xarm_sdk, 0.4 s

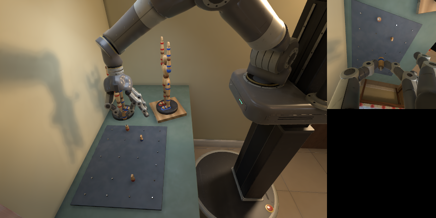R 636 46 228, -2 18 -98, -98 -18 -1, 11, tips 0 -19 175, 30 95 176, 0 15 177, -30 97 176. Base. Camera 432 596 692, 4 -77 -63, -100 -2 -4
arm.set_servo_cartesian([635.7, 46.3, 227.7, -179.3, 10.5, -79.5])
arm.set_gripper_position(61)
arm.move_thumb(0.0, -19.3, 174.8)
arm.move_index(30.3, 94.9, 175.9)
arm.move_middle(0.0, 14.9, 177.2)
arm.move_ring(-30.3, 97.1, 175.8)
base.move(0.0, 0.0, 0.0)

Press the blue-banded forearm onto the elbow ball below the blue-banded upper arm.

arm.set_servo_cartesian([635.6, -48.4, 286.9, -179.9, 10.7, -93.8])
arm.set_gripper_position(0)
arm.move_thumb(0.0, 0.8, 165.7)
arm.move_index(30.3, 94.8, 176.0)
arm.move_middle(0.0, -16.4, 161.1)
arm.move_ring(-30.3, 97.4, 175.6)
